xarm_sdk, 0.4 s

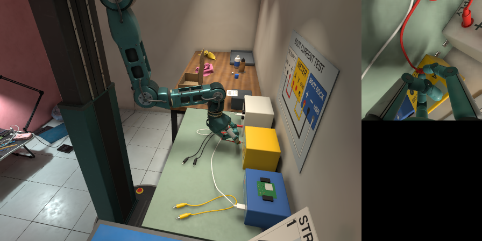R 479 91 43, 65 5 -76, 76 7 65, 19, tips 0 29 104, 10 6 148, -11 7 149. Base. Camera 447 -690 629, -22 81 -54, 97 25 -2
arm.set_servo_cartesian([479.1, 90.8, 43.4, 139.7, 0.3, 94.9])
arm.set_gripper_position(109)
arm.move_thumb(0.0, 28.5, 103.7)
arm.move_index(10.2, 5.9, 148.1)
arm.move_middle(-11.3, 6.5, 148.9)
base.move(0.0, 0.0, 0.0)

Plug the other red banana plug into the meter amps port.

arm.set_servo_cartesian([486.7, 91.9, 43.6, 139.5, 0.2, 95.0])
arm.set_gripper_position(23)
arm.move_thumb(0.0, 28.4, 103.7)
arm.move_index(-3.6, -2.4, 138.7)
arm.move_middle(3.3, -2.3, 139.0)
